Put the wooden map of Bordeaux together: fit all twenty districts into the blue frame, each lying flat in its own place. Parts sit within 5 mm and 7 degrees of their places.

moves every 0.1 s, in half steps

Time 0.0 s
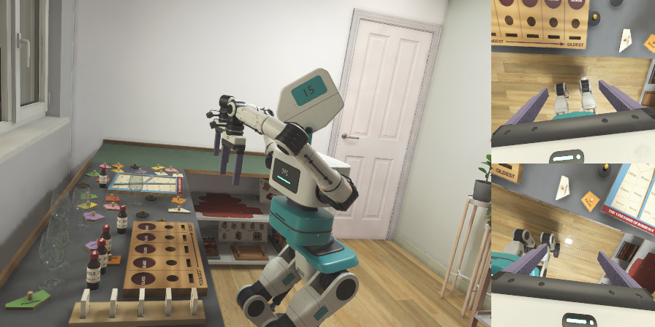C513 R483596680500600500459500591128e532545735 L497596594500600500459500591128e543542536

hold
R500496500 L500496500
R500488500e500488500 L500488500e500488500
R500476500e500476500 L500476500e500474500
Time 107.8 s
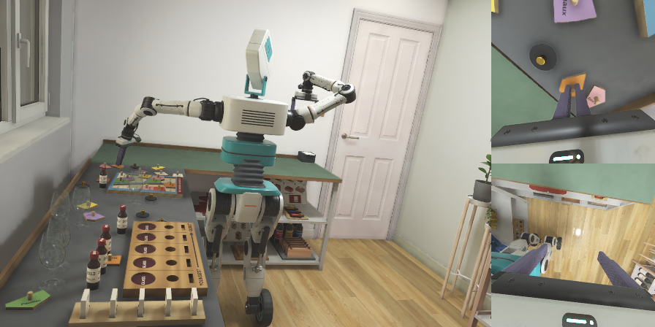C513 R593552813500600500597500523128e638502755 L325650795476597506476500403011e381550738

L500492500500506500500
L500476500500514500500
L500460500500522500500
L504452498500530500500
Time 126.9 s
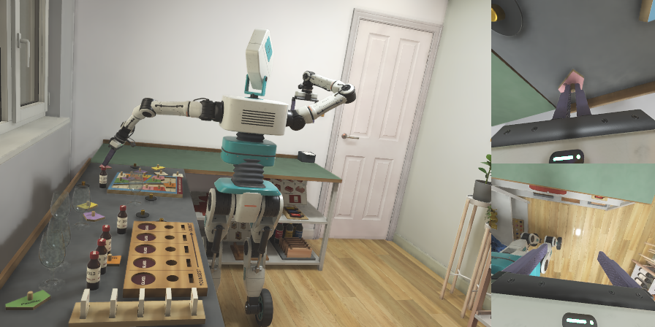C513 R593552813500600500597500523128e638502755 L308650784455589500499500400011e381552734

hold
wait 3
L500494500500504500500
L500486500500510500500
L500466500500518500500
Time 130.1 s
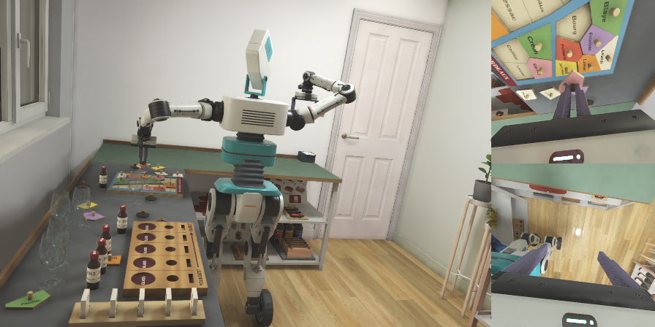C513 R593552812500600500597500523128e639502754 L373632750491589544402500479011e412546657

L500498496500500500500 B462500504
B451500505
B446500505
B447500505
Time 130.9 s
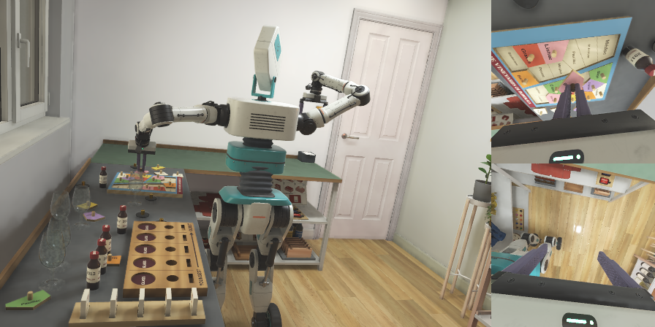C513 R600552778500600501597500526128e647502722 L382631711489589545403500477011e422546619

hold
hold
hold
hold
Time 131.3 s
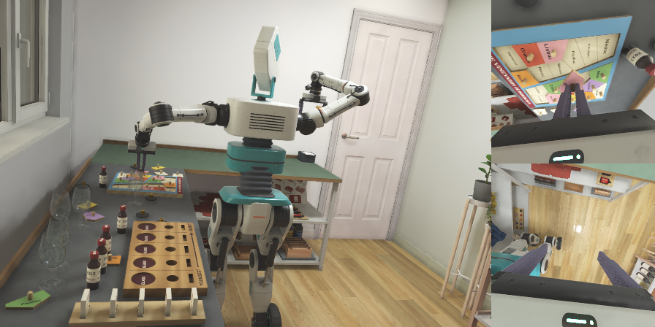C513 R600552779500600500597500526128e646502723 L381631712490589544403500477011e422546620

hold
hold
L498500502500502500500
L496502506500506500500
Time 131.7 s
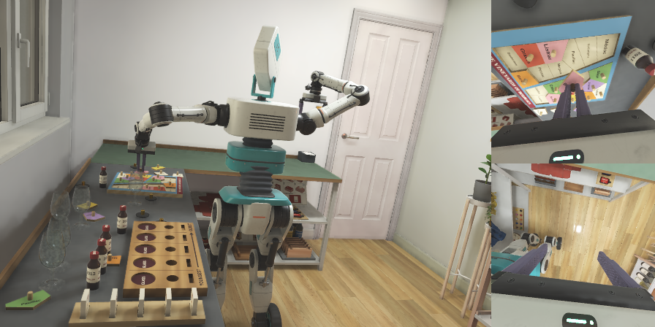C513 R600552779500600500597500526128e646502723 L381631712490589544402500478011e422546620

L489508513500516500500
L483514519500526500500
L479518525500534500500
L476518529500538500500
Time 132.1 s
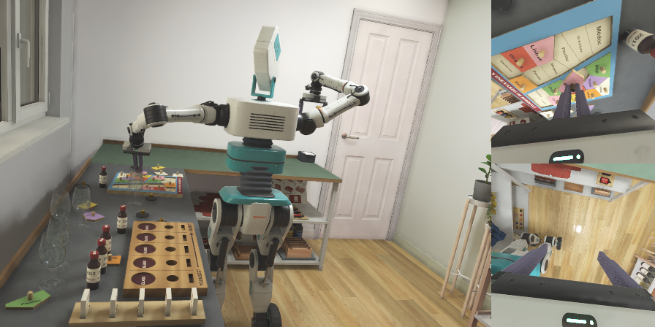C513 R600552779500600500597500526128e646502723 L377635717500589545400500499011e415548625

L477520527500538502500e458520542
L479524523500536502500e462524542
L485528517500534500500
L492530510500530500500
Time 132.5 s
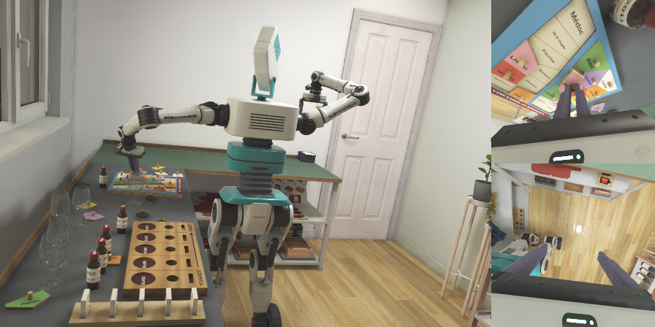C513 R600552779500600500597500526128e646502723 L373640721512589544403501526011e407552634

L496522504500518502500
L500512500500508502500
L500506498
L500502498500502500500
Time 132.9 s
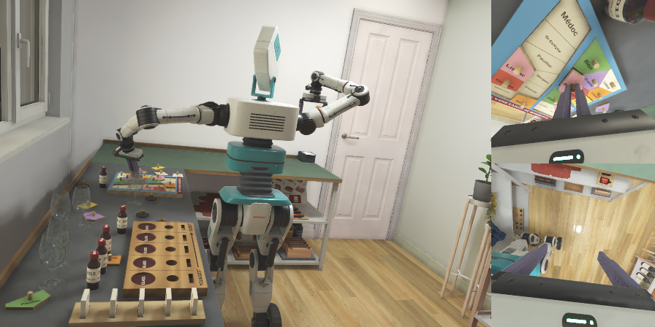C513 R600552779500600500597500526128e646502723 L373643721514589543405500532011e404553637

hold
hold
hold
L500504502498500500500
L500508504498500498500
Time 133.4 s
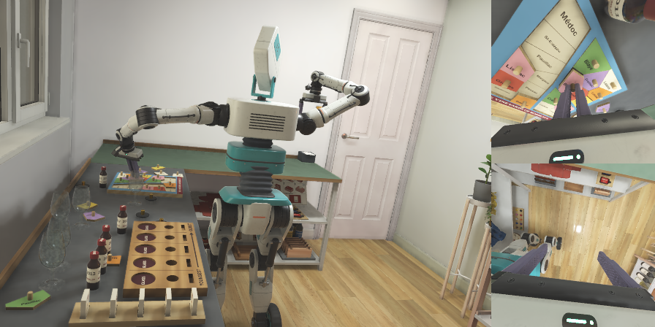C513 R600552779500600500597500526128e646502723 L373643722515589542405500533011e404553637

L500514502
L500516500
L500514500
L500510500
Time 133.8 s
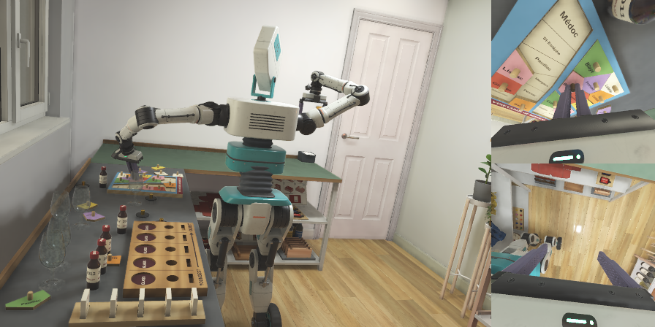C513 R600552779500600500597500526128e646502723 L373647722515589542405501532011e403553639

L500506500
hold
hold
L500502500500500500520
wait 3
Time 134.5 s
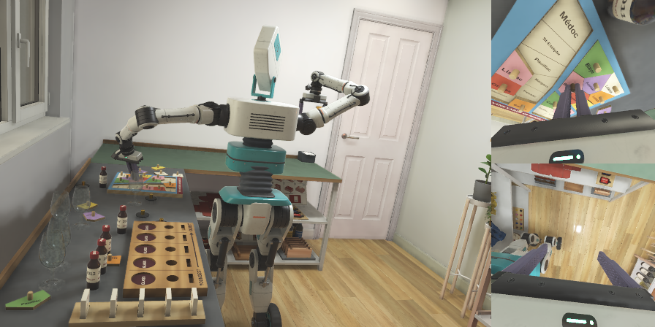C513 R600552779500600500597500526128e646502723 L373647722515589542405501532017e403553639

hold
hold
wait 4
L500500502
hold
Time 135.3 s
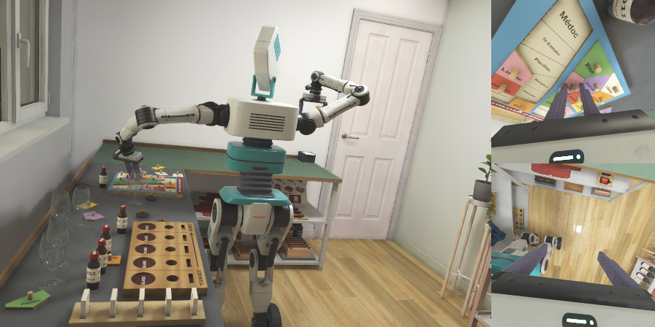C513 R600552779500600500597500526128e646502723 L373647722515589542405501532031e403553639

hold
hold
L500496500498502500500
L500488500496502502500
L500476506494504504500
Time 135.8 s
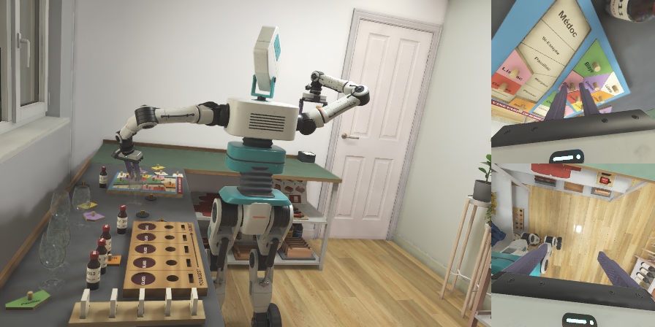C513 R600552779500600500597500526128e646502723 L373646722515590541406501533031e402552640

L499466514490506503500
L494464538486506505500
L489470564484508507500
L486476585484508507500
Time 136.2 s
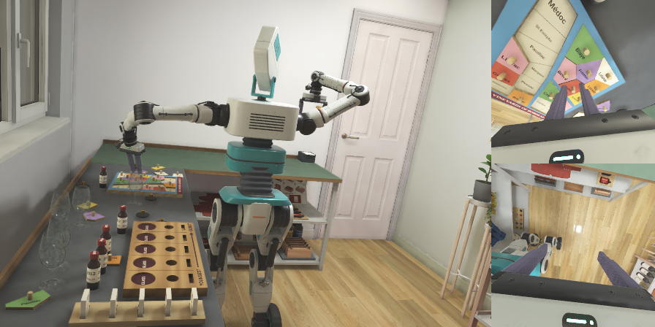C513 R600552779500600500597500526128e646502723 L372639730513594531407500538031e397549648

L481482597484508507500
L481488603484508507500
L483496603484508509500
L483504601484508509500e483488635
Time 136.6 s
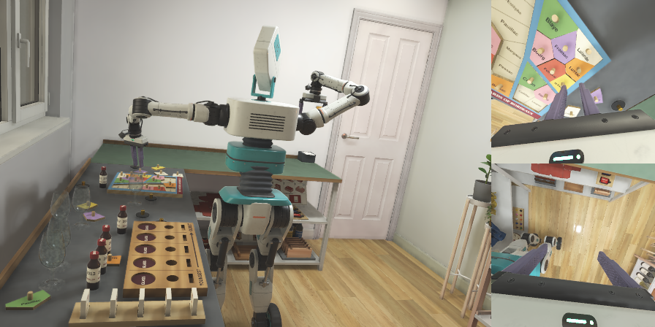C513 R600552779500600500597500526128e646502723 L368636752510598518410501543031e389546674

L481512601484508509500e497490644
L481516599486508509500e513496647
L483520591485510511500
L486524569487508511500
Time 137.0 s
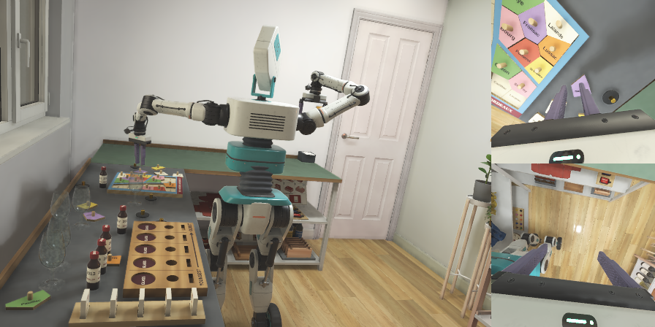C513 R600552779500600500597500526128e646501723 L364639773504600506413501549031e391546706

L492526546490506507500
L495520522494504506500
L498512506
L498504500
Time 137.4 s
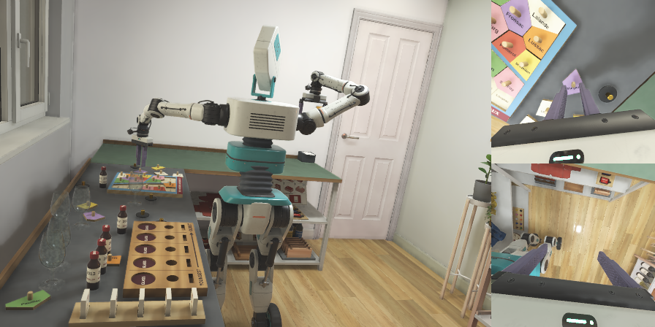C513 R600552779500600500597500526128e646501723 L363644779501600500414501552031e396550718

hold
hold
hold
L498510500
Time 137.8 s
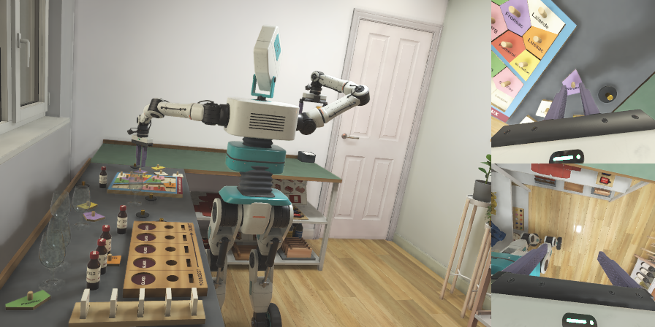C513 R600552779500600500597500526128e646501723 L363644779500600500414500552031e396550717

L498522498
L500528500
L502528502
L500524500
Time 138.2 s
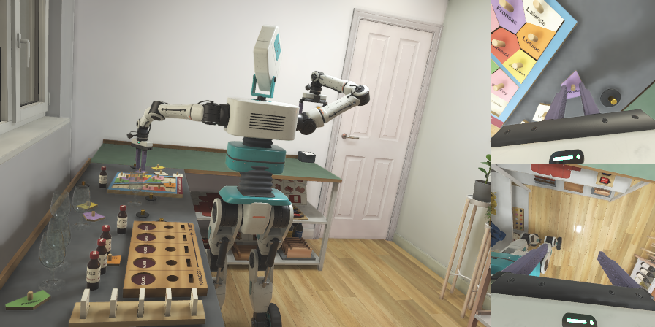C513 R600552779500600500597500526128e646501723 L363650779501600500414500552031e397553719

L500516498
L500506500500500502500
hold
hold
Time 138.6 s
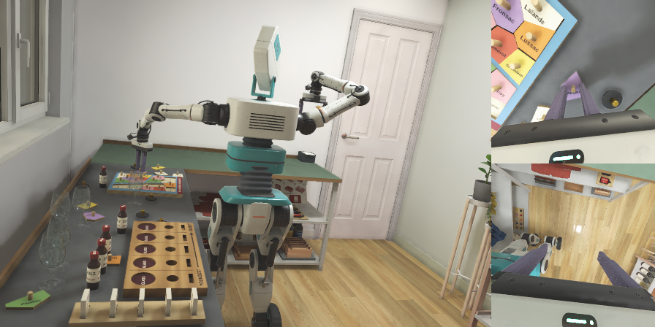C513 R600552779500600500597500526128e646501723 L363651779500600500414500552031e397554719

L500500500500500500469
hold
hold
hold
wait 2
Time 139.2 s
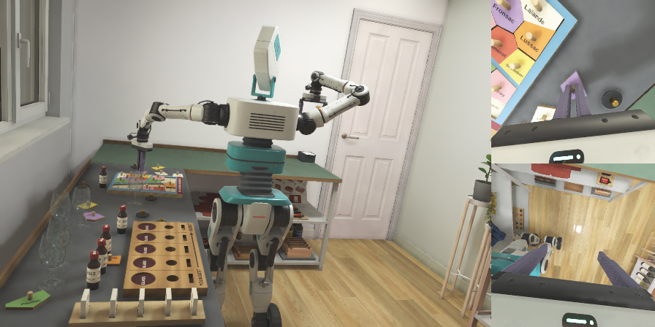C513 R600552779500600500597500526128e646501723 L363651779500600500414500552011e397554719

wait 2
L500496500500502500500
L500490500500506500500
L498474500500510500500
L500458498500514500500
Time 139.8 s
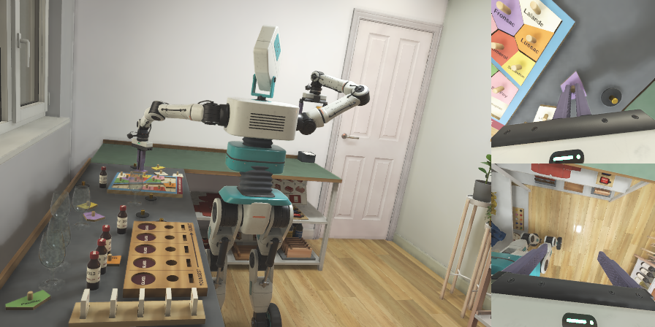C513 R600552779500600500597500526128e646501723 L363648779500600500417500555011e397552718

L505448488500520498500
L511448475498524498500
L521458449498526500500
L530470423500526500500
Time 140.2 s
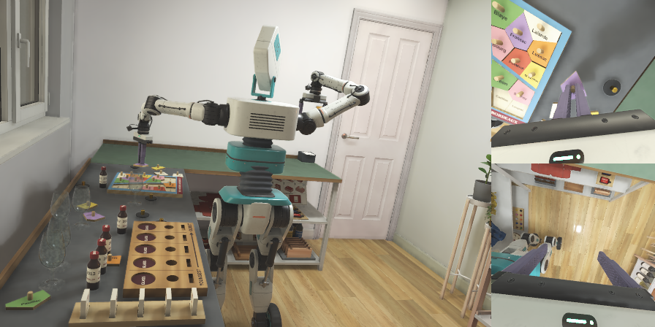C513 R600552779500600500597500526128e646501723 L365638773499600499427500569011e392545708

L537480406500526498500
L541486400500526498500
L543490398498524498500
L543492396498524498500
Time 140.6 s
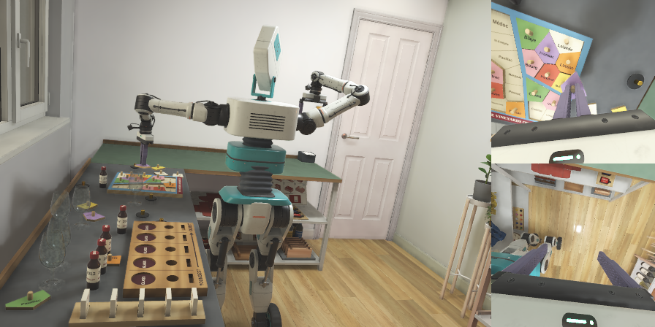C513 R600552779500600500597500526128e646501723 L374634752499600501442499582011e388544682

L543500394498526498500
L541508396498526498500e523524393
L541512396498526498500e531528397
L541516400498526498500e539528398
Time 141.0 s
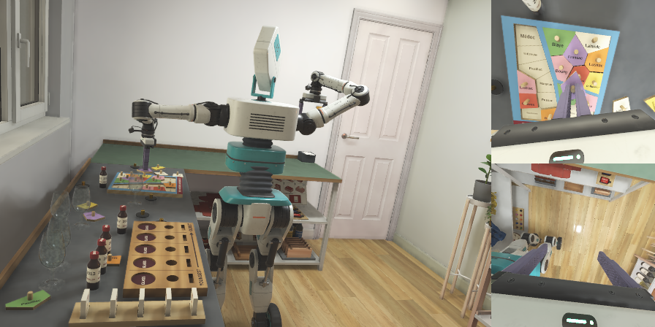C513 R600552779500600500597500526128e646502723 L383635729500600500459499591011e393549657

L539520408498524500500e540518416
L532526424498524500500e538512432
L521530449498522498500
L509532472498518498500
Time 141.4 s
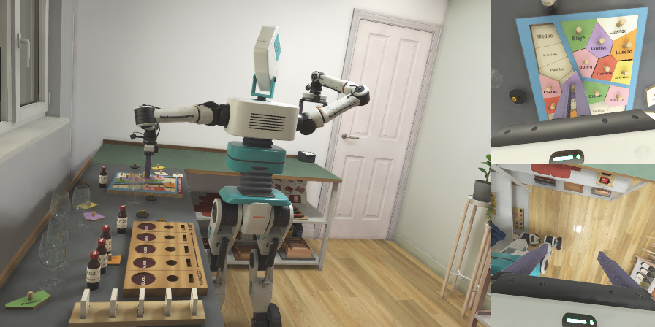C513 R600552779500600500597500525128e646502723 L390640713500600500477500597011e401552642

L503522490500512500500
L502512498500506500500
L500504500
hold
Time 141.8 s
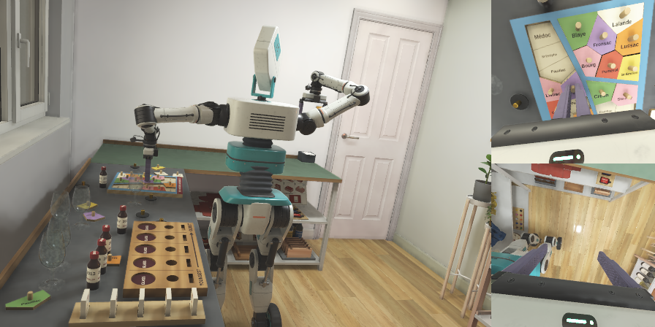C513 R600552779500600500597500526128e646501723 L390644712500600500482500598011e401552642

L500500500
hold
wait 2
L500502500512500505500
L502502498520498509500
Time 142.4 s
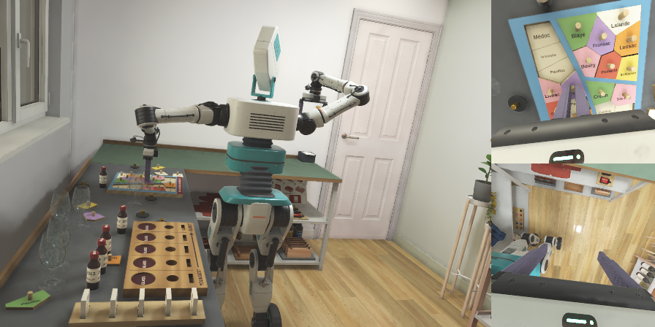C513 R600552779500600500597500526128e646501723 L390644712498600505482495598011e402552640

L502508496516498507500
L502514498e511510489
L500512498e502508500
L500504496
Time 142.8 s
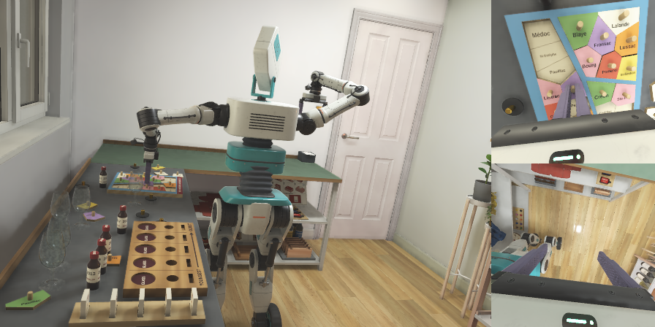C513 R600552779500600500597500526128e646502723 L390646711496599509482490598011e406554635

L502502496494500498500
L500504500488500495500
L500506500486500495500
L500506500488500495500
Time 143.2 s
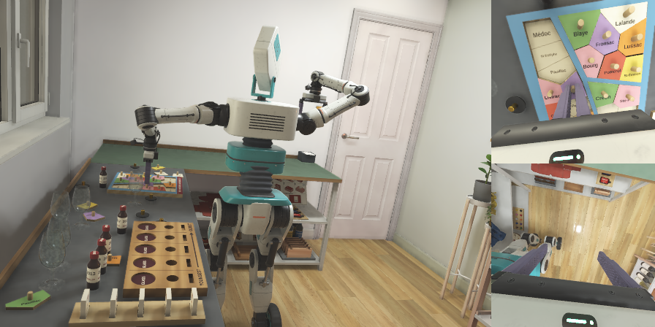C513 R600552779500600500597500525128e646502723 L390647711499600502482498598011e402552640

L500506502
L500506502
L500502502500500500500
hold
hold
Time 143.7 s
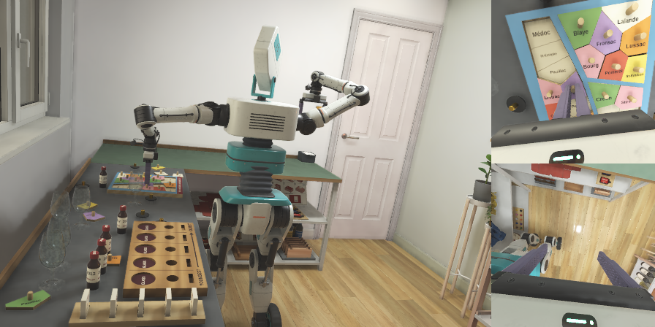C513 R600552779500600500597500526128e646502723 L390648711500600500481500598011e400552643

L500500500500500500520
hold
hold
hold
hold
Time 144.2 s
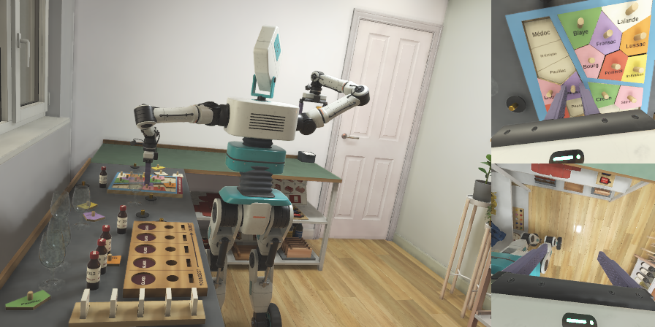C513 R600552779500600500597500526128e646502723 L390648711500600500481500598031e400552643

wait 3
L500498500
L500492502
L500478506500502500500
L499466512
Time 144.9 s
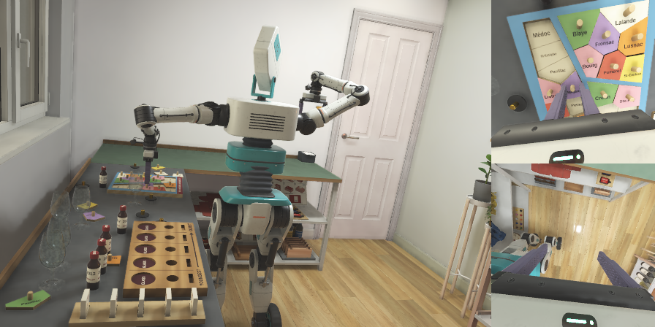C513 R600552779500600500597500526128e646502723 L390646712500600500482500598031e401552642

L500464532500502500500
L503466560500502500500e474498545
L504474586500502500500e460490576
L503480600e455478602
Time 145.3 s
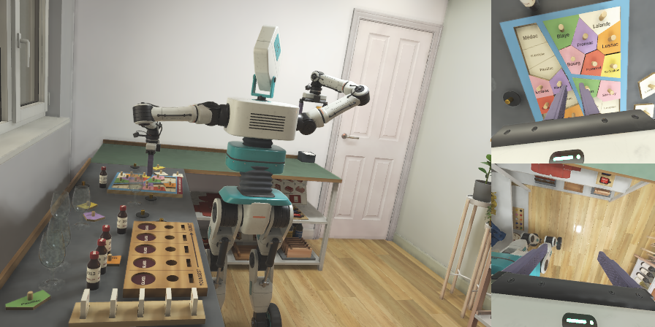C513 R600552779500600500597500526128e646501723 L391638724500600500483500599031e395551652

L502486608500502500500
L502488610500504500500
L502494610
L504502610500502500500e492474618
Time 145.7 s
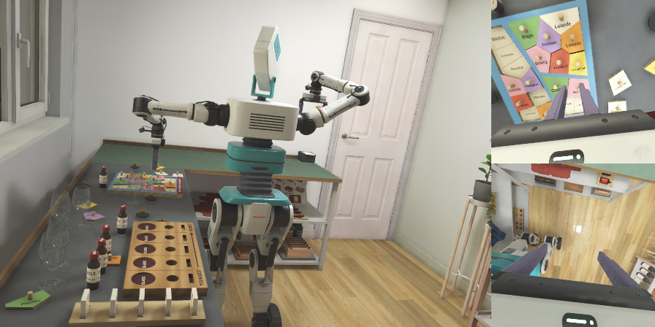C513 R600552779500600500597500526128e646502723 L391636748500600499485501599031e388545677

L504510610502502500500e502478616
L502514610502504500500e512486617
L503516604
L503518594
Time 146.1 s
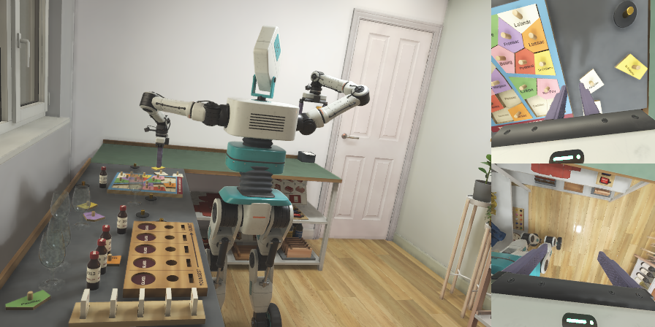C513 R600552779500600500597500526128e646502723 L392639772500600499487501599031e391542703

L503524568502502502500
L502524544
L499516520502502500500
L500508506
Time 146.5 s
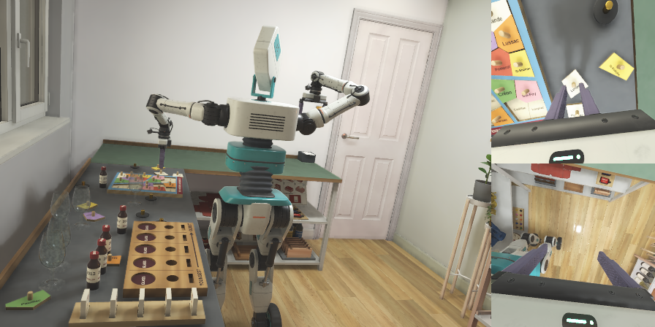C513 R600552779500600500597500526128e646502723 L393643783500600499488501599031e395545715

L498504500
hold
hold
L500500500
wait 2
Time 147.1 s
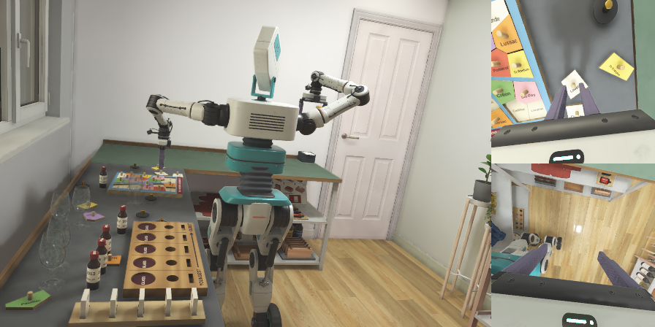C513 R600552779500600500597500526128e646502723 L392644783500600500489500599031e394545715

L500510500
L502520500
L502528500
L500530500
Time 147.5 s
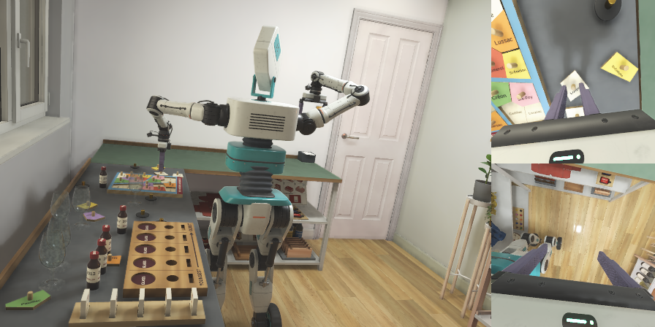C513 R600552779500600500597500526128e646502723 L392648783500600500489500599031e395547716

L500524500
L500514502
L500506502
hold
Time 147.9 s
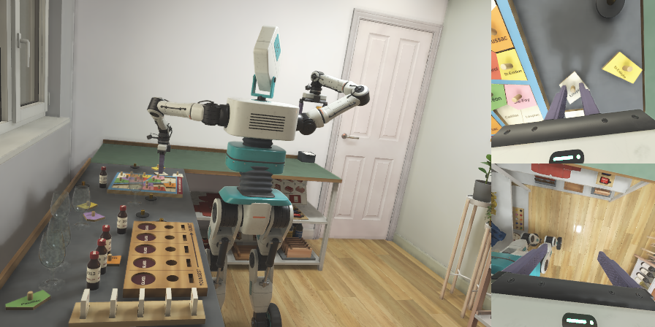C513 R600552779500600500597500526128e646502723 L392651783500600500489500599031e396548717

hold
L500500498500500500469
hold
L500500500
hold
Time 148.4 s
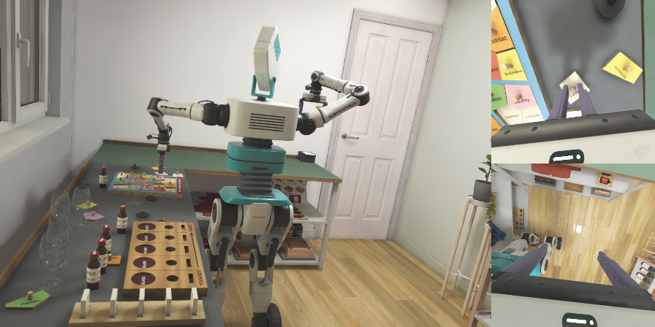C513 R600552779500600500597500526128e646502723 L392651783500600500489500599013e395548717

hold
hold
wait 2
L500496500
L500490500500504500500
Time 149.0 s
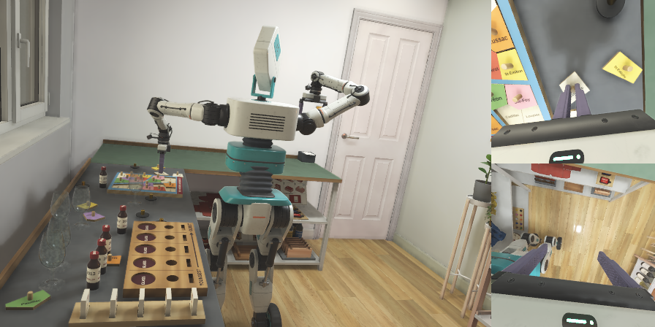C513 R600552779500600500597500526128e646502723 L392651783500600500489500599011e395548717

L500474500500508500500
L502458498500512500500
L507448490500516500500
L513448479500520500500
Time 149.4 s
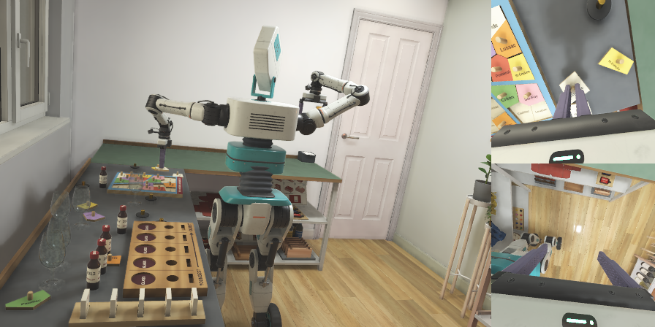C513 R600552779500600500597500526128e646502723 L393641781500600500500500600011e394545713

L528456455500522500500e484472455
L543470434498522500500
L552486419498522500500
L557500413498522498500
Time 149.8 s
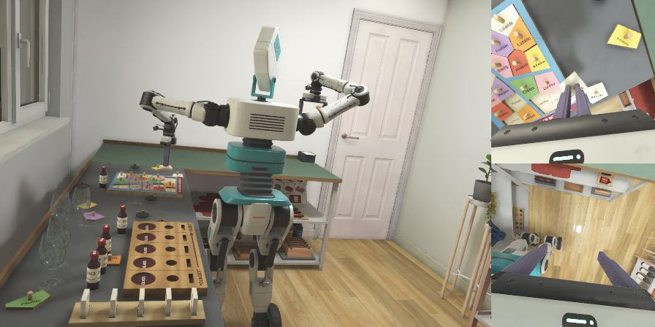C513 R600552779500600500597500526128e646502723 L403636767499600500516500599011e390541700

L552514419498520498500
L544526432498520498500
L530534455498518498500
L515532477500516498500
